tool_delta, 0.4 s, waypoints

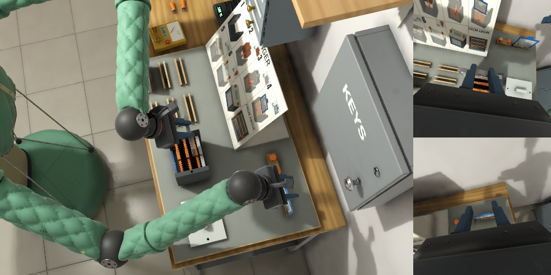R 199 1292 308, 68 72 17, 24 0 -97, 43. L -95 1244 471, 63 75 20, 24 6 -97, 27. Camera 1499, -3 94 34, 100 3 0

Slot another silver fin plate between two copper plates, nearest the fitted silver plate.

R500500500 L490533502500501501492
